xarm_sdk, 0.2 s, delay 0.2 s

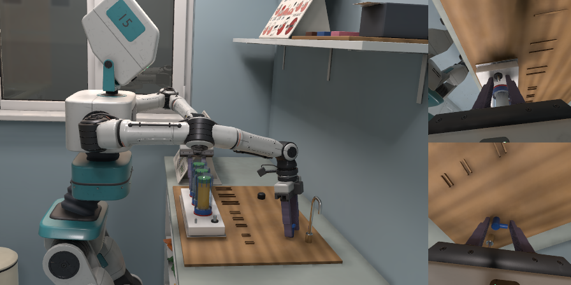R 669 -238 30, 14 -10 -99, 57 82 0, 55. L 379 81 68, 2 -42 -91, 100 3 0, 34. Base. Camera 252 -1618 619, 11 97 -22, 99 -10 5
right.set_servo_cartesian([668.8, -238.4, 30.0, -180.0, 9.7, 145.5])
right.set_gripper_position(364)
left.set_servo_cartesian([379.0, 81.0, 68.0, 179.7, 24.9, 91.7])
left.set_gripper_position(227)
base.move(0.0, 0.0, 0.0)

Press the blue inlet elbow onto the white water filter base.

right.set_servo_cartesian([668.5, -238.6, 28.2, -180.0, 9.7, 145.5])
right.set_gripper_position(192)
left.set_servo_cartesian([377.1, 80.7, 66.1, 180.0, 24.8, 91.8])
left.set_gripper_position(229)
base.move(0.0, 0.1, 0.0)
